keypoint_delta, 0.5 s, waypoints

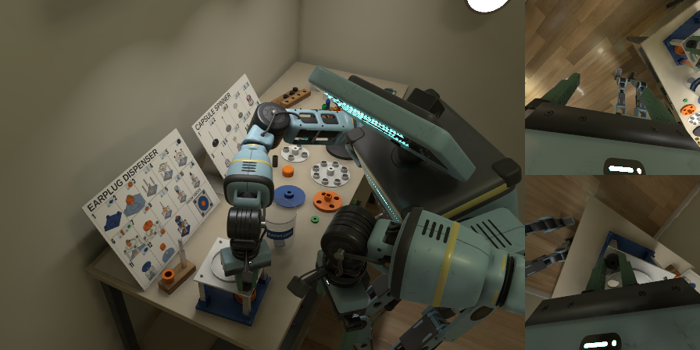R -34 893 672, 0 100 -1, -95 0 -30, 24. L 133 692 453, 0 100 1, -23 -1 97, 110. Base. Camera 1048, 0 63 78, 100 -1 0

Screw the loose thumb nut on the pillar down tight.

R501500500482500465515500536 L501500500500502499500500499 B500500500
